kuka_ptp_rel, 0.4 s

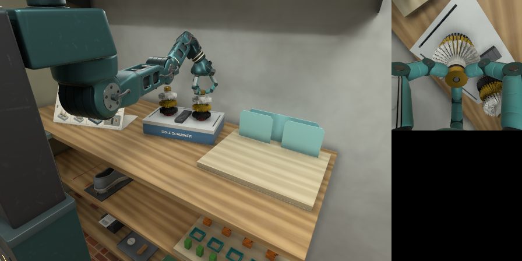R joints -16 80 32 -39 -97 -117, 691 107 1006, 0 -1 -100, -54 84 0, 30, tips 0 -23 136, 19 11 135, -21 12 137. Torso joints 557. Base. Camera -215 -488 1366, 73 51 -45, 57 -82 0

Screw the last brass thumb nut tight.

PTP_REL {A1 2.32, A2 -9.26, A3 22.30, A4 15.19, A5 4.03, A6 -31.65}
GRIP(34.5)
SET_thumb({thumb_x 0.0, thumb_y -2.1, thumb_z 0.0})
SET_index({index_x 2.1, index_y 1.9, index_z -0.1})
SET_middle({middle_x -1.7, middle_y 1.4, middle_z -0.6})
